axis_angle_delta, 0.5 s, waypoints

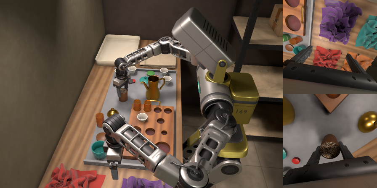R 513 -291 67, 0 0 -100, 50 86 0, 57. L 420 340 252, 0 0 -100, 0 100 0, 110. Base. Camera 274 881 1063, 8 -76 -65, -99 -10 0

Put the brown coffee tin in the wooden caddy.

right position: 0.6 5.2 5.5; gripper: 4.8
left position: 0.0 0.0 0.0
base: 0.0 0.0 0.0
